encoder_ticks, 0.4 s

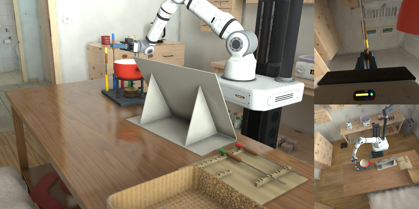R joints 73 52 95 103 89 33, 444 -530 258, 99 9 11, -9 100 0, 12. Torso joints 513. Base. Camera 1126 914 449, -53 -79 -31, -83 55 1
2884,2637,3123,3217,3060,2423,12,513,0,0,2048

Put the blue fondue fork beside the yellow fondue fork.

2884,2708,3100,3218,3071,2377,0,513,0,0,2048
